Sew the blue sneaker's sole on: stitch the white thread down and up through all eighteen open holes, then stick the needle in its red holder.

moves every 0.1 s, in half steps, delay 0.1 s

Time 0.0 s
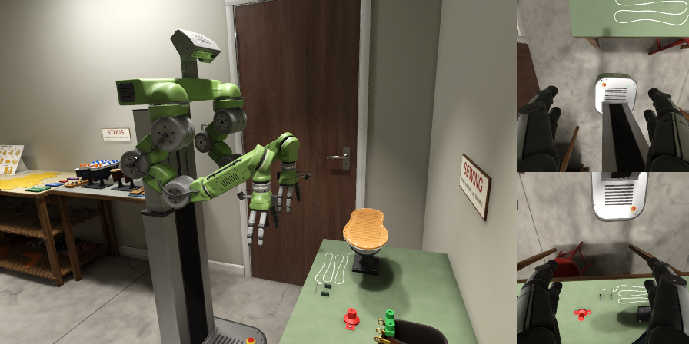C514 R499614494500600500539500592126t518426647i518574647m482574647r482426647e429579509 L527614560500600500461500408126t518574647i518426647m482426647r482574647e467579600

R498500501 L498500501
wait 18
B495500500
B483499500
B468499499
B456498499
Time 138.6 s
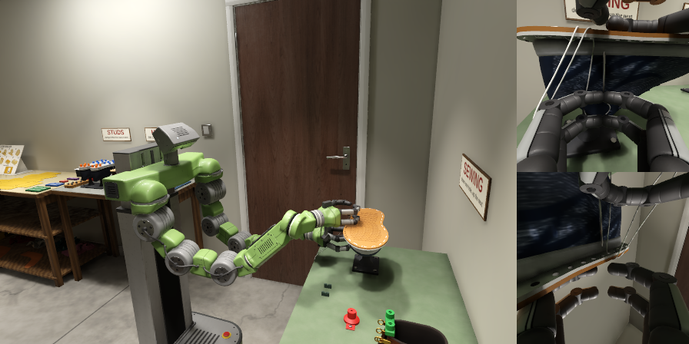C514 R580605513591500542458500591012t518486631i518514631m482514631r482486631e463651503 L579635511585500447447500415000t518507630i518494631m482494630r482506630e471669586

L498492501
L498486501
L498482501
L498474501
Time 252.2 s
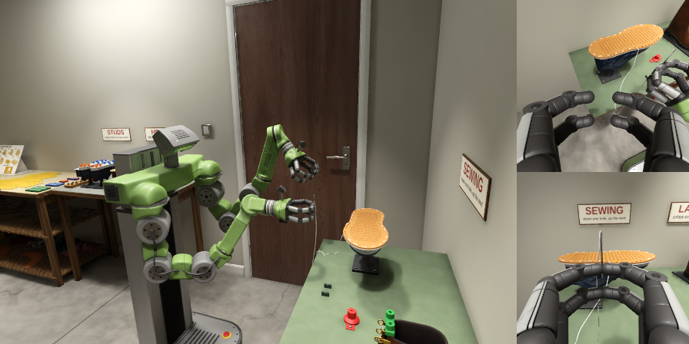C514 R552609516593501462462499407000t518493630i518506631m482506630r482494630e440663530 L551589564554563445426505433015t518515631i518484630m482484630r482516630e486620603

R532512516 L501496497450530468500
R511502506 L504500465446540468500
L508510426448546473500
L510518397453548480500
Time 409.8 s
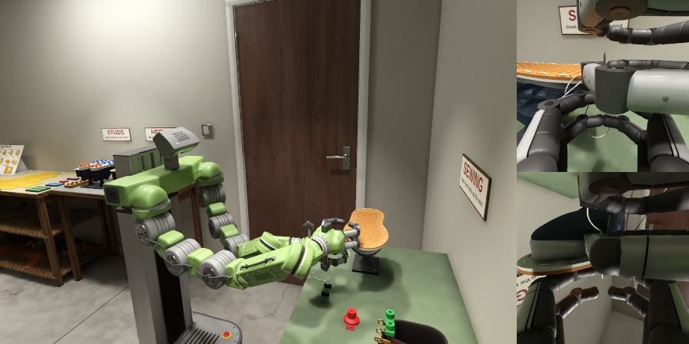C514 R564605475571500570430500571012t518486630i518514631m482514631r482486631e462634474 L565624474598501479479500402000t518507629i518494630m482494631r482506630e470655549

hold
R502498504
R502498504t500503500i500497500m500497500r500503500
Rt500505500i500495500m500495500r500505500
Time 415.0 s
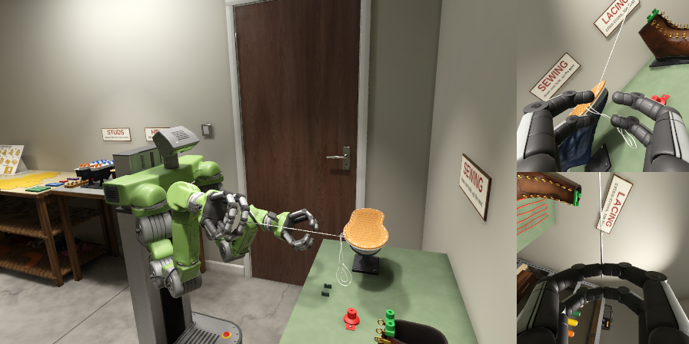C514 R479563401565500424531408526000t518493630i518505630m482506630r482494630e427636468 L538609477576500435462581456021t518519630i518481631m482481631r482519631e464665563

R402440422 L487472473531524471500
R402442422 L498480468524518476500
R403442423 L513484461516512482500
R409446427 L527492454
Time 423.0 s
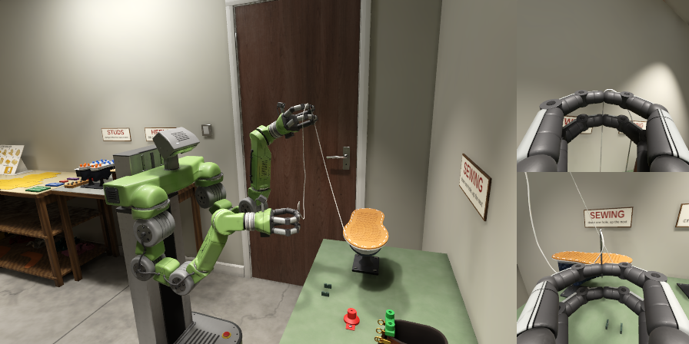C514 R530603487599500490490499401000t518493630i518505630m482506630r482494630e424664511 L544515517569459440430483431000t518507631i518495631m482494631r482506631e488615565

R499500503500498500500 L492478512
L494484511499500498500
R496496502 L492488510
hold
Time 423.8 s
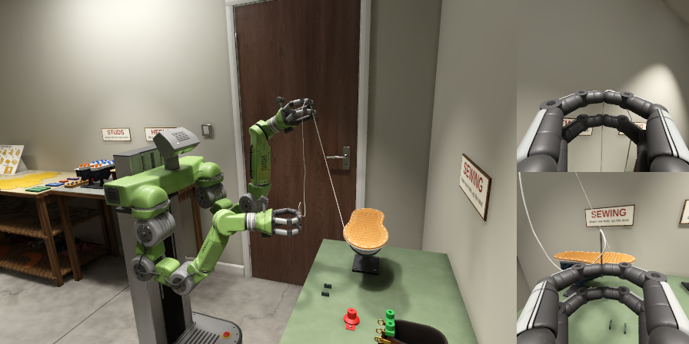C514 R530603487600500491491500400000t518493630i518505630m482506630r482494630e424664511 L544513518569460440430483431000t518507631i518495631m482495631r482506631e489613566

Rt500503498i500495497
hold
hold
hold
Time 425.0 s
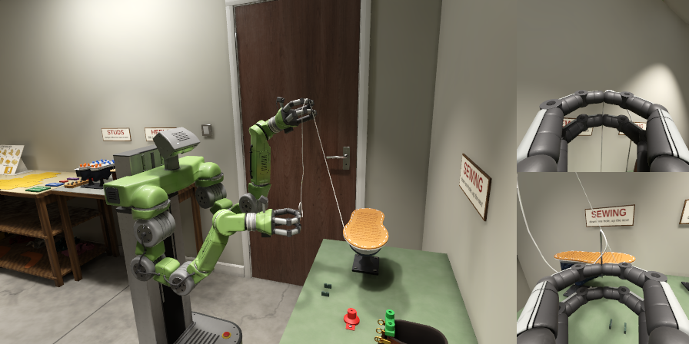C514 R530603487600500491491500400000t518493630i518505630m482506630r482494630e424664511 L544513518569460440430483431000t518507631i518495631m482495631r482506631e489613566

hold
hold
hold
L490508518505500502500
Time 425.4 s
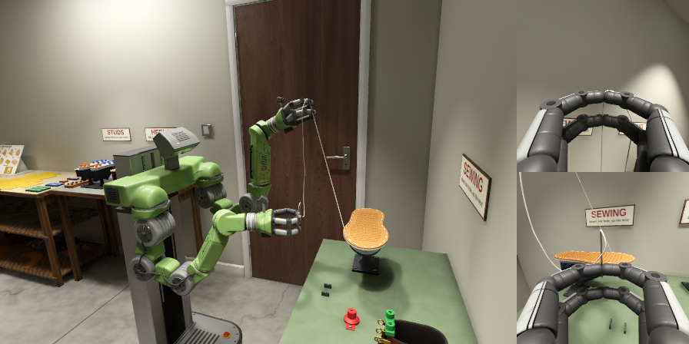C514 R530603487600500491491500400000t518493630i518505630m482506630r482494630e424664511 L544513518569460440430483431000t518507631i518495631m482495631r482506631e489613566

L487530528515498509500
L483560541528498518500
L483592550539498528500
L487612552548498533500
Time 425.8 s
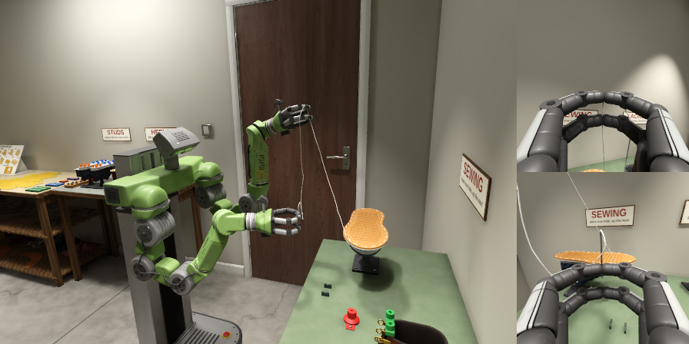C514 R530603488600500491491500400000t518493630i518505630m482506630r482494630e424664511 L542523524573475436432487428000t518507631i518495631m482494631r482506631e487615572

L488616552551500534500
L489618547551500534500
R498498501 L490616540548502533500
L496610524546504534500e490498522
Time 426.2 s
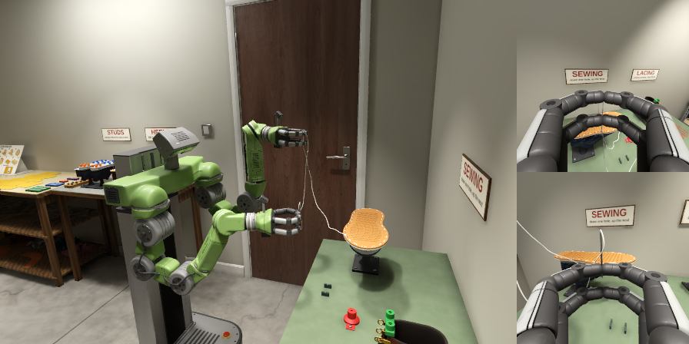C514 R530603488600500491491500400000t518493630i518505630m482506630r482494630e424664511 L539550534574516435434498425000t518507631i518495631m482494631r482506631e484616581

L501606511542504534500t500497498i500506496e495496509
L504604500539504533500t500501498i500501497m500501497r500498497
L505602497539504533500t500508500i500492499m500492499r500507499
R504500505 L504588500533504529500t500512501i500486500m500487500r500513500
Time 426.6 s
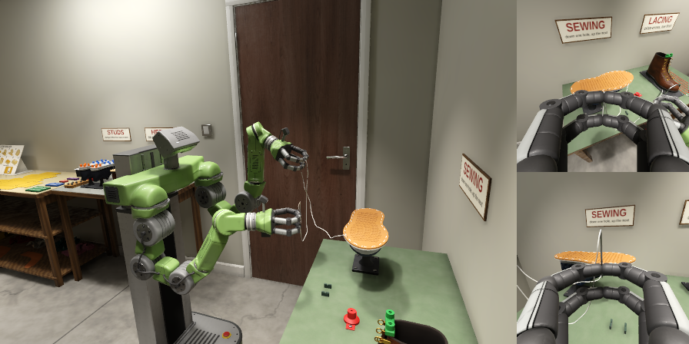C514 R530603487600500491491500400000t518493630i518505630m482506630r482494630e423664511 L539577536562555445431505427000t518509630i518494630m482493630r482507630e481615583

R518506510 L503570501525504521500t500511501i500486501m500487501r500513501
R542516520 L503550505517506514500t500506500
R563524528 L502530508508506507500t500496500i500502500m500502500r500498500e504506509
R572528533 L500512520489510494500
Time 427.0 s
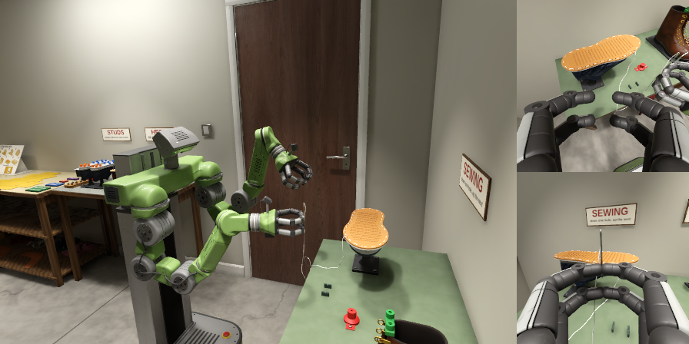C514 R537606490600500491491500400000t518493630i518505630m482506630r482494630e428664512 L540588537554568451428507431023t518520631i518481631m482481631r482519631e479616585

R567524531 L500500524470516478500
R543514522 L501494511457520469500m500502500
R518506510 L501496484447522467500i500501500
R503502503 L506506442448524469500
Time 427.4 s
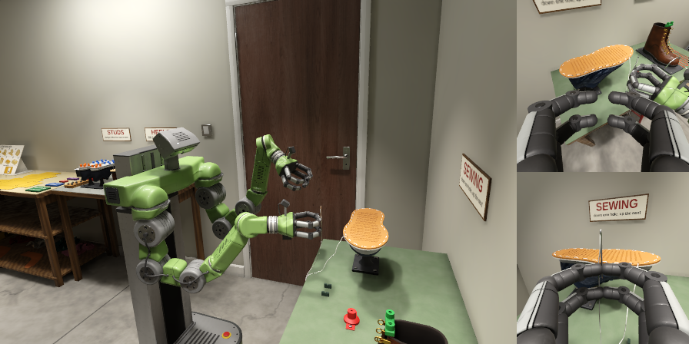C514 R549610496600500491491500400000t518493630i518505630m482506630r482494630e433664513 L541588538556545431421503439012t518514631i518485631m482485631r482514631e483636592

L509518405454524473500
L511522389460520479500
L511520389466516483500
L510514403476512487500
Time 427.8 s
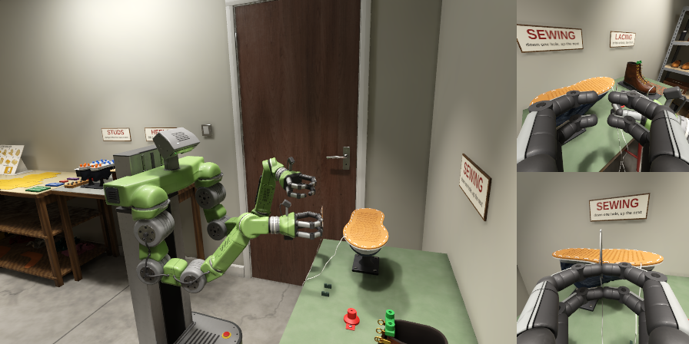C514 R549611495600500491491500400000t518493630i518505630m482506630r482494630e433664513 L543591519549510413413500451012t518514631i518486631m482486631r482514631e483656587

L511506418486508493500
L507502439
L504500461
L500500480
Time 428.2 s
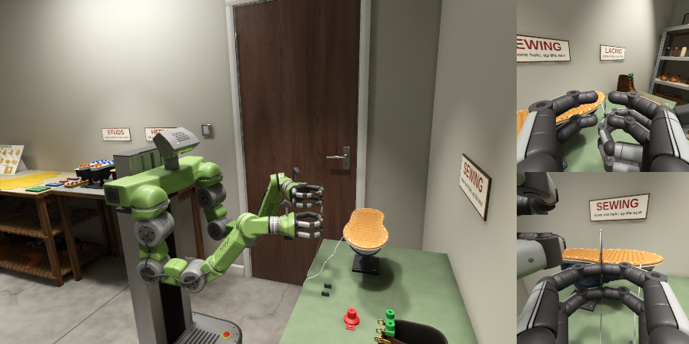C514 R549611495600500491491500400000t518493630i518505630m482506630r482494630e433664513 L545592503545501411411500455012t518514631i518486631m482486631r482514631e483657581

hold
L498498501
hold
hold
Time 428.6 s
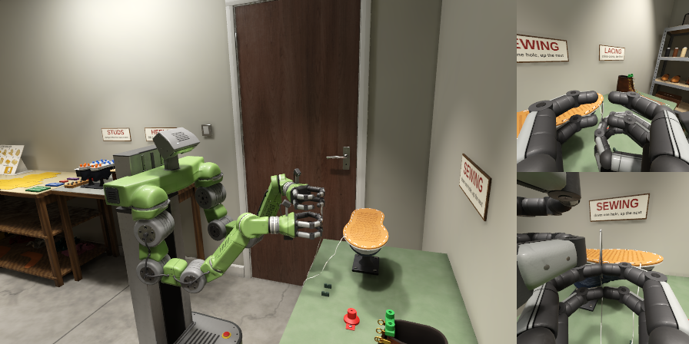C514 R549611496600500491491500400000t518493630i518505630m482506630r482494630e433664513 L545592502545500411411500455012t518514631i518486631m482486631r482514631e483657581

hold
R497498499 L497498499
R499500498
R499500498
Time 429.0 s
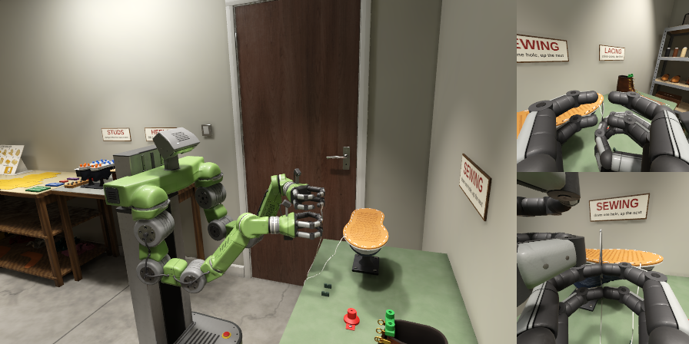C514 R549611495600500491491500400000t518493630i518505630m482506630r482494630e433664513 L545592501545500411411500455012t518514631i518486631m482486631r482514631e483657581

hold
hold
L498498501
Le516514491
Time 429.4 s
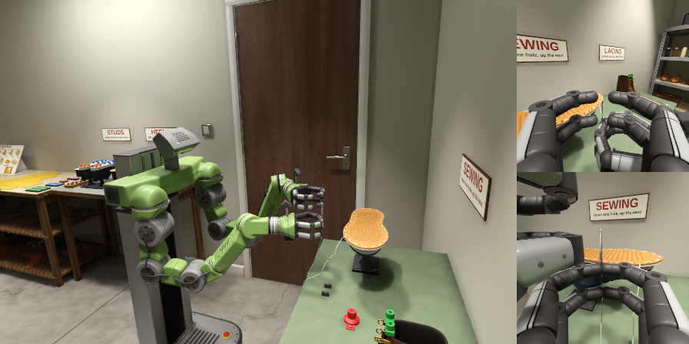C514 R549611495600500491491500400000t518493630i518505630m482506630r482494630e433664513 L545592501545500411411500455012t518514631i518486631m482486631r482514631e483657581

hold
hold
Le507508497
hold
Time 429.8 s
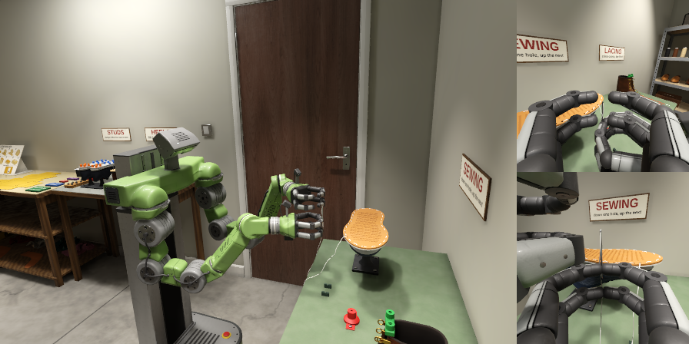C514 R549611495600500491491500400000t518493630i518505630m482506630r482494630e433664513 L545592501545500411411500455012t518514631i518486631m482486631r482514631e484658580

hold
hold
hold
hold
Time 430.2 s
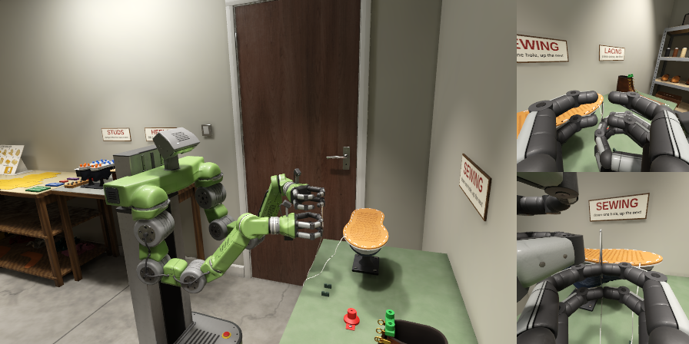C514 R549611495600500491491500400000t518493630i518505630m482506630r482494630e433664513 L545592501545500411411500455012t518514631i518486631m482486631r482514631e484658580

hold
hold
L503498492
L508498483
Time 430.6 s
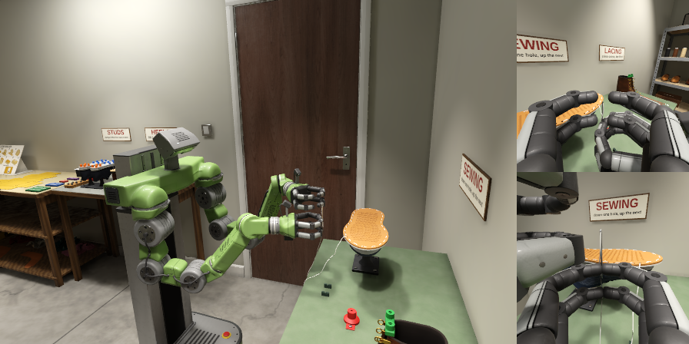C514 R549611495600500491491500400000t518493630i518505630m482506630r482494630e433664513 L545592501545500411411500455012t518514631i518486631m482486631r482514631e484658579

L512498474
L514498469
L511498475
L505498487t500497500i500503500m500503500r500497500
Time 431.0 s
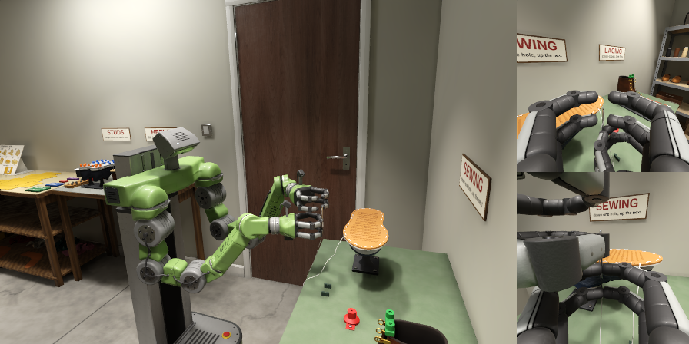C514 R549611495600500491491500400000t518493630i518505630m482506630r482494630e433664513 L549592495545501411411500455012t518514631i518486631m482486631r482514631e485655576

L500498496t500495500i500505500m500505500r500495500
Li500505500m500505500r500495500
L498498501t500496500i500505500m500505500r500495500
Lt500496500i500505500m500505500r500495500
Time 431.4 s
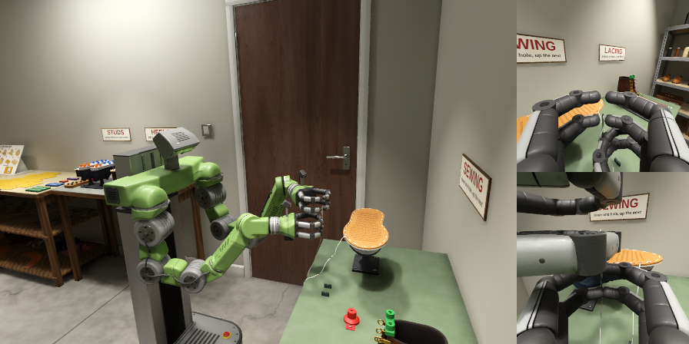C514 R549611495600500491491500400000t518493630i518505630m482506630r482494630e433664513 L549592494545500411411500455001t518509631i518491631m482491631r482509631e486655576

Lt500496500i500505500m500505500r500495500
Lt500495500i500505500m500503500r500500499
Lt500495499i500506499m500500499r500500499
L497498503t500494499i500507499
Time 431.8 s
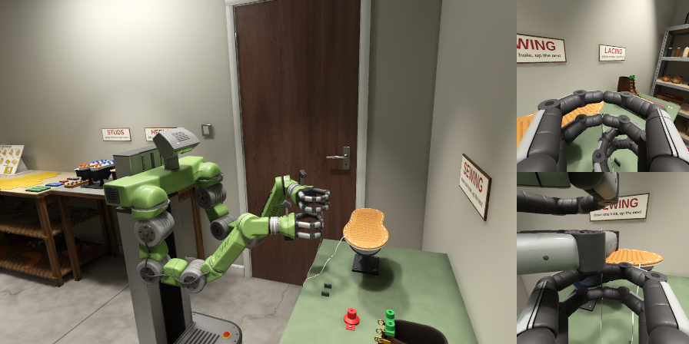C514 R549611495600500491491500400000t518493630i518505631m482506630r482494630e433664513 L549592494545500411411500455000t518505633i518493633m482493632r482508631e486655576

Lt500497497i500505496m500505497r500495498
Rt500502499i500496498m500496498r500504498 L498498505t500495495i500508494m500508496r500492496
Rt500501499i500499499m500499499r500501499 L497500503m500508497
Rt500499500i500501500m500501500r500499500 Lm500507497r500493497
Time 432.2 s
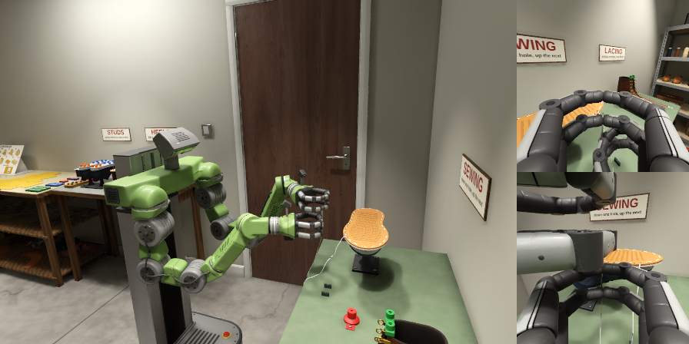C514 R549611495600500491491500400000t518493630i518505631m482506630r482494630e433664513 L549592494545500411411500455000t518505632i518494632m482494631r482507631e485655576

Rt500498500i500502500m500501500r500499500
Rt500497500i500502500m500502500r500498500 Lt500495497
Rt500497500i500505500m500504500r500497500
Rt500495500i500507500m500506500r500494500
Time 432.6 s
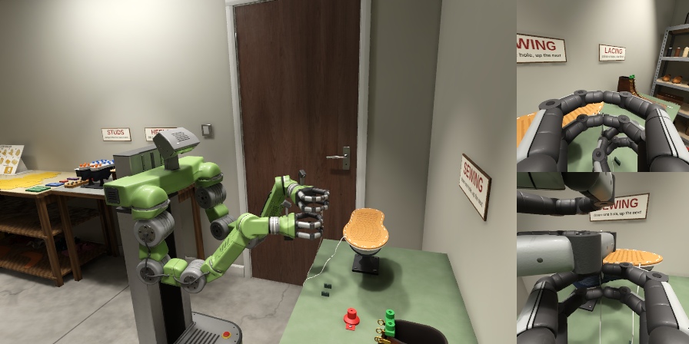C514 R549611495600500491491500400001t518490630i518507631m482508631r482492630e433664513 L549592494545500411411500455000t518505631i518494632m482494631r482507631e485655576

hold
hold
hold
R496498502t500498501i500502500m500502500r500498500
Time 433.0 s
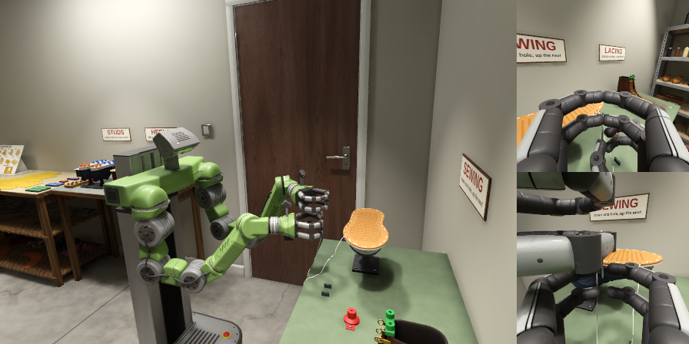C514 R549611495600500491491500400012t518486630i518514631m482513631r482487630e433664513 L549592494545500411411500455000t518505632i518494632m482494631r482507631e485655576

R489498501t500493501i500507500m500508500r500492500
R479500498t500491500i500509500m500509500r500491500
R463504486
R445506470t500497500
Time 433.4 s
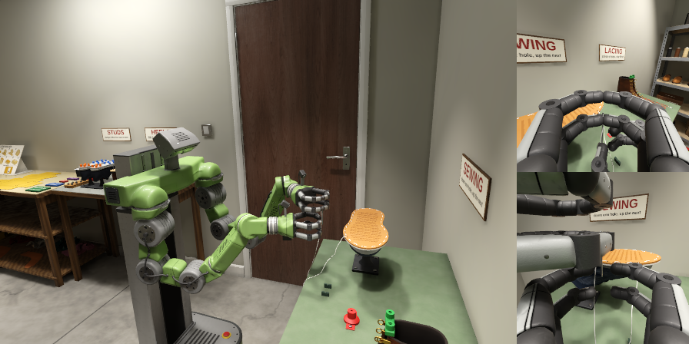C514 R546611495600500491491500400026t518478631i518521631m482521631r482479631e429665513 L549592494545500411411500455000t518505632i518494632m482494631r482507631e485655576

R429510447
R423516428 L497500499
R424524416 L491510489
R433532412500502500500 L483524477
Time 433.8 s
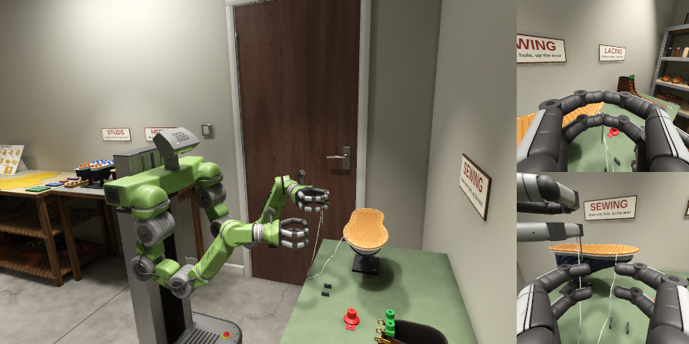C514 R530615480600500491491500400030t518477631i518523631m482523631r482477631e419670510 L548593493545500411411500455000t518505632i518494632m482494631r482507631e485656576

R448546411 L474540462
R461560410501504502500 L467554447
R469566409502504504500 L473562437500498500500
R475568412500504504500 L483562433
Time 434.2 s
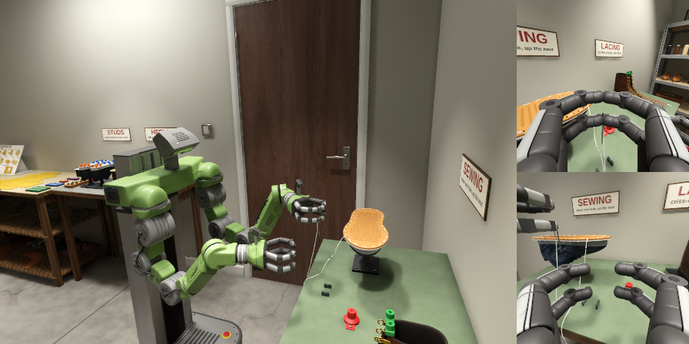C514 R520627460599502489489500401030t518477631i518523631m482523631r482477631e413674507 L543604483545501411411500455000t518505632i518494632m482494631r482507631e478662573

R486566425499504503500 L501558429
R497562442 L519554425
R514552463501502502500 L529552425
R527544483 L532550426497498499500
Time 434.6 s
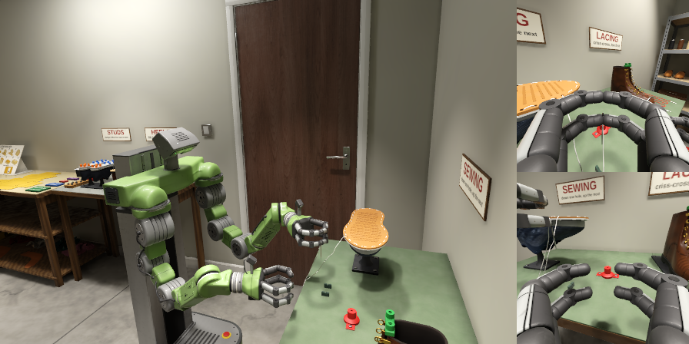C514 R519640447599503488488500401030t518477631i518523631m482523631r482477631e413677504 L545615468546501411411500454000t518505632i518494632m482494631r482507631e477664567

R526530495 L534544430
R518518501 L534538434
R510508502 L533530437
L530524440
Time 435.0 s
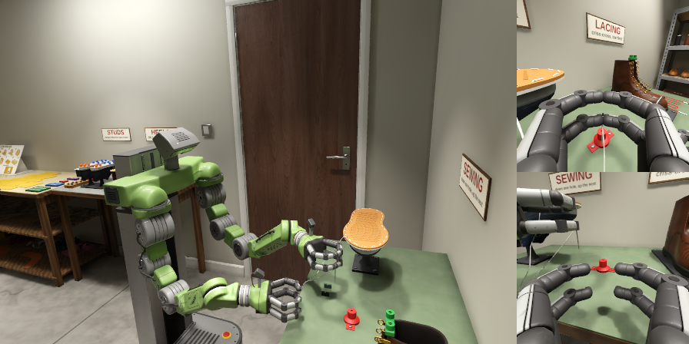C514 R524646445599504487487500401030t518477631i518523631m482523631r482477631e414678503 L552625452546500411411500454000t518505632i518494632m482494631r482507631e479659560

L526520451
L523520463
L516518477
L509516487
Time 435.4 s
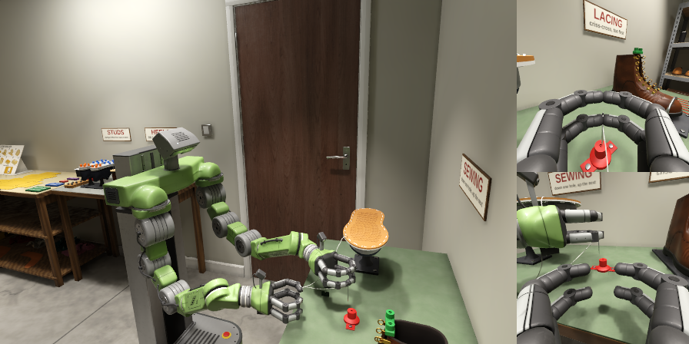C514 R525646445599504487487500401030t518477631i518523631m482523631r482477631e414678503 L558631441546500411411500454000t518505632i518494632m482494631r482507631e482653555

L504512494
L502506499
hold
hold
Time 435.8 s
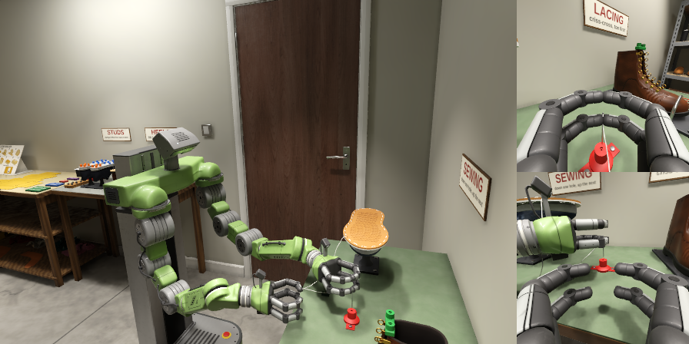C514 R525646445599504487487500401030t518477631i518523631m482523631r482477631e414678503 L559633440546500411411500454000t518505632i518494632m482494631r482507631e483652554

hold
R499498503 L499498503
hold
R500498504
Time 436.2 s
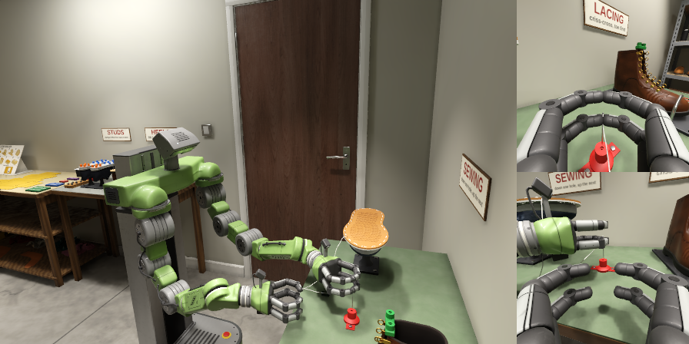C514 R525646445599504487487500401030t518477631i518523631m482523631r482477631e414678503 L559633440546500411411500454000t518505632i518494632m482494631r482507631e483652554

hold
hold
hold
hold
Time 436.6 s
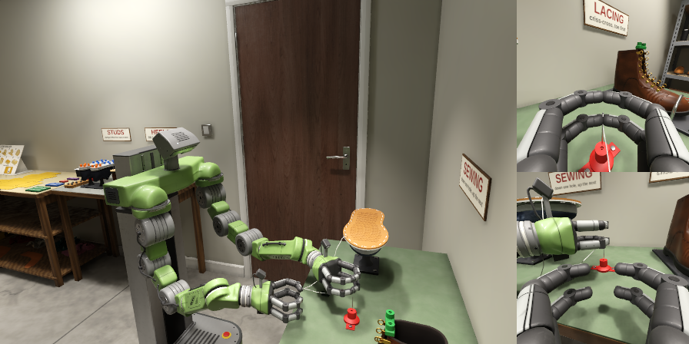C514 R525646446599504487487500401030t518477631i518523631m482523631r482477631e414678503 L559633440546500411411500454000t518505632i518494632m482494631r482507631e483652554

hold
hold
hold
hold
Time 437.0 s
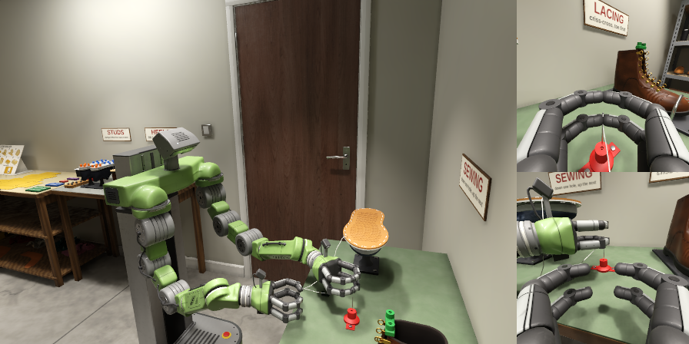C514 R525646446599504487487500401030t518477631i518523631m482523631r482477631e414678503 L559633440546500411411500454000t518505632i518494632m482494631r482507631e483652554

hold
hold
hold
hold
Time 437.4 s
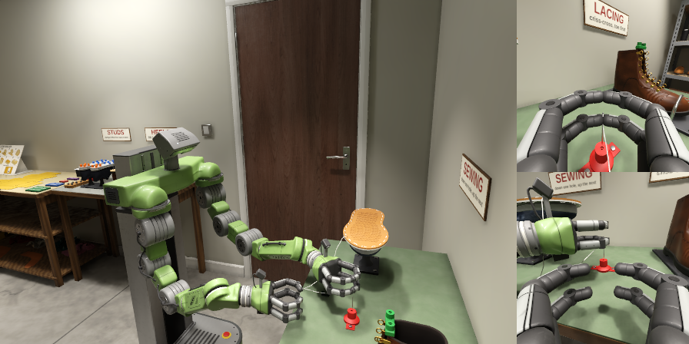C514 R525646446599504487487500401030t518477631i518523631m482523631r482477631e414678503 L559633440546500411411500454000t518505632i518494632m482494631r482507631e483652554

hold
hold
hold
L497498503
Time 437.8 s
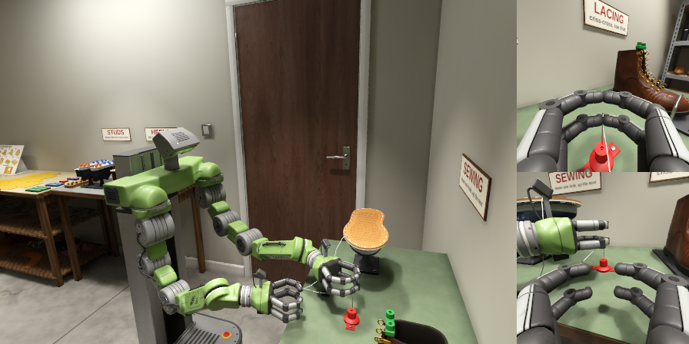C514 R525646446599504487487500401030t518477631i518523631m482523631r482477631e414678503 L559633440546500411411500454000t518505632i518494632m482494631r482507631e483652554

L497500503
L497504503
L498508505
L500510504
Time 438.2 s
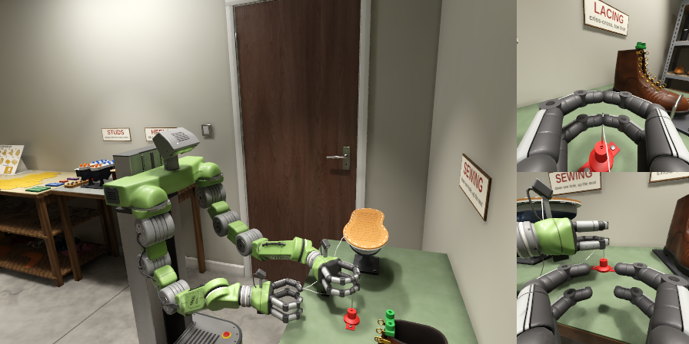C514 R525646446599504487487500401030t518477631i518523631m482523631r482477631e414678503 L559634440546500411411500454000t518505632i518494632m482494631r482507631e482653554

L499510503
L499508503
L497506503
hold
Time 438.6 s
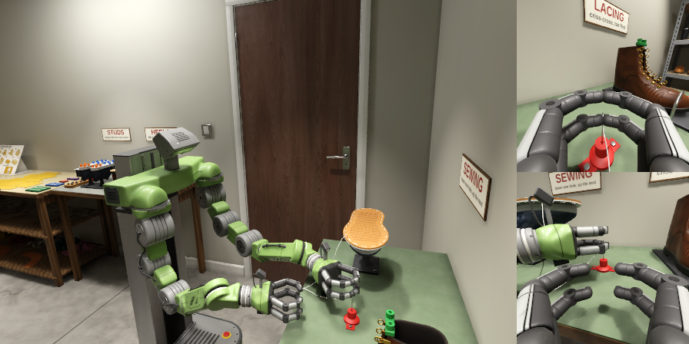C514 R525646446599504487487500401030t518477631i518523631m482523631r482477631e414678503 L559636440546500411411500454000t518505632i518494632m482494631r482507631e482654555

hold
hold
hold
hold
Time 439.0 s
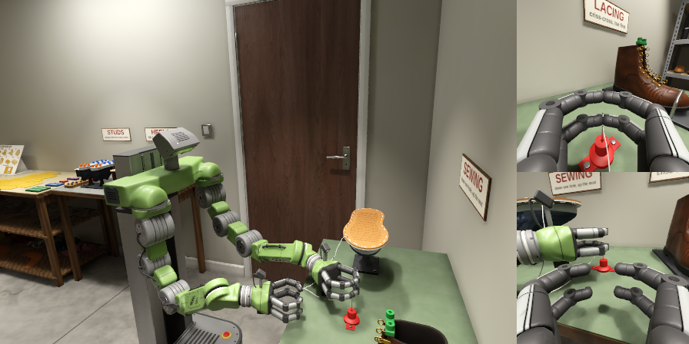C514 R525646446599504487487500401030t518477631i518523631m482523631r482477631e414678503 L559637440546500411411500454000t518505632i518494632m482494631r482507631e482654555

L499496503
hold
hold
hold
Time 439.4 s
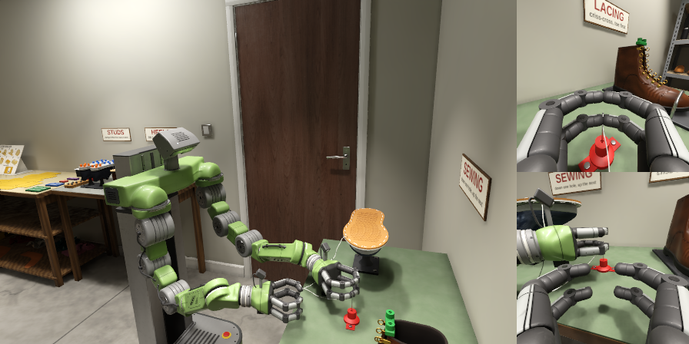C514 R525646446599504487487500401030t518477631i518523631m482523631r482477631e414678503 L559636440546500411411500454000t518505632i518494632m482494631r482507631e482654555

hold
hold
hold
L499500503
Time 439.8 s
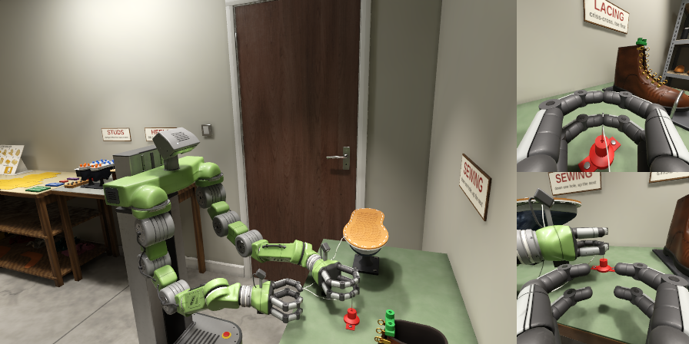C514 R525646446599504487487500401030t518477631i518523631m482523631r482477631e414678503 L559636440546500411411500454000t518505632i518494632m482494631r482507631e482654555

L499502503
L497508503
L497512503
L499514503
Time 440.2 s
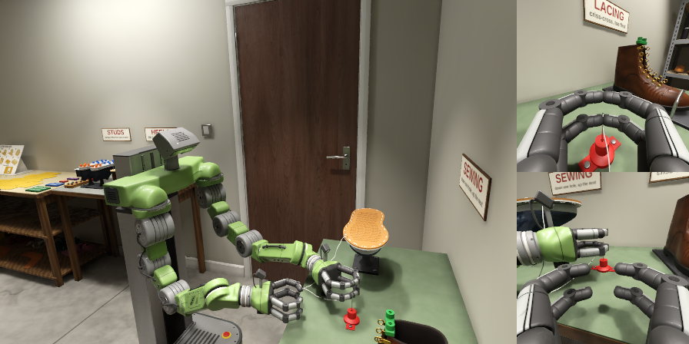C514 R525646446599504487487500401030t518477631i518523631m482523631r482477631e414678503 L559638440546500411411500454000t518505632i518494632m482494631r482507631e482655555

L499510503
L499508503
L499508503
L499510503
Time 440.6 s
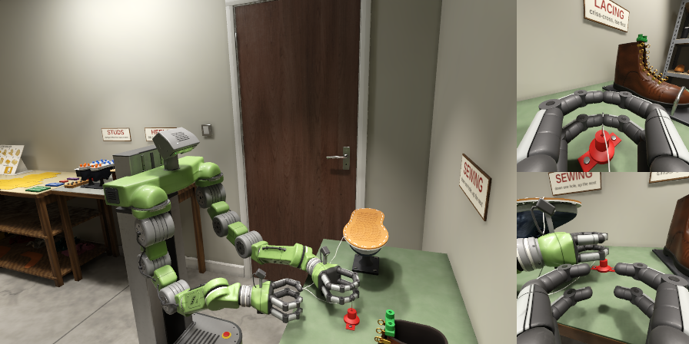C514 R525646446599504487487500401030t518477631i518523631m482523631r482477631e414678503 L559639440546499411411500454000t518505632i518494632m482494631r482507631e482655555

hold
hold
hold
hold
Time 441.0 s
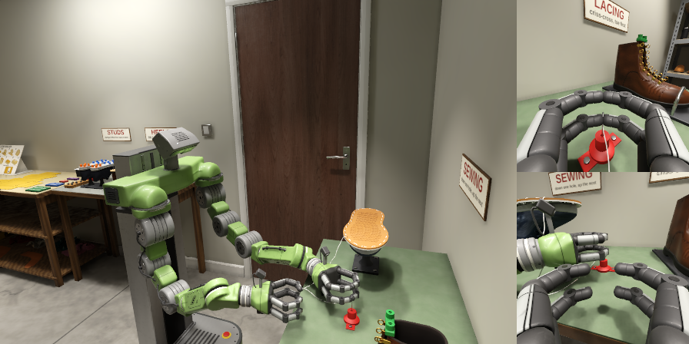C514 R525646446599504487487500401030t518477631i518523631m482523631r482477631e414678503 L559640440546499411411500454000t518505632i518494632m482494631r482507631e482655555

hold
hold
hold
hold
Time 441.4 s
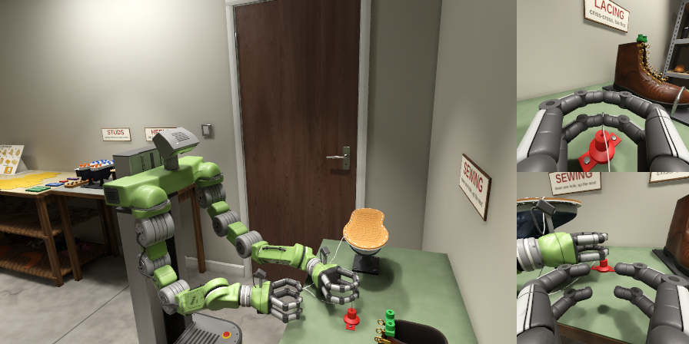C514 R525646446599504487487500401030t518477631i518523631m482523631r482477631e414678503 L559640440546499411411500454000t518505632i518494632m482494631r482507631e482655555

hold
L499506503
hold
L499504503
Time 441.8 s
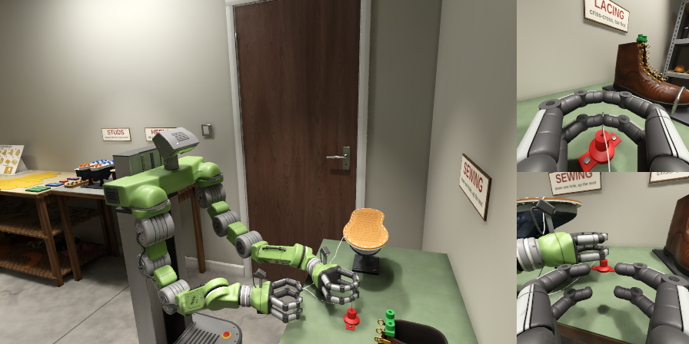C514 R525646446599504487487500401030t518477631i518523631m482523631r482477631e414678503 L559640440546499411411500454000t518505632i518494632m482494631r482507631e482655555

L499502503
Lt500500498i500502497m500502497r500498497
Lt500508500i500493499m500493499r500507499
Lt500514499i500487499m500486499r500512499
